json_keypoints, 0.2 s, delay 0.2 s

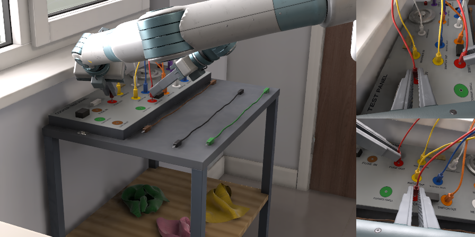R 665 54 846, 75 -1 -66, -1 -100 0, 11. L 776 123 847, 23 -72 -65, -95 -31 0, 11. Base. Camera -82 1503 1394, 39 -84 -36, -90 -43 1
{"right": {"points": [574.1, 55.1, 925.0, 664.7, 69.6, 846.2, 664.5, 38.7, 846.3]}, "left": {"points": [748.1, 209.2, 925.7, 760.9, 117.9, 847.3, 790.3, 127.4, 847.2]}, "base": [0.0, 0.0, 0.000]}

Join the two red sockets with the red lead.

{"right": {"points": [573.3, 54.8, 900.3, 663.8, 63.8, 821.4, 663.6, 43.8, 821.4]}, "left": {"points": [746.9, 209.4, 900.0, 765.0, 119.9, 821.5, 784.0, 126.1, 821.5]}, "base": [-0.1, 0.2, 0.000]}
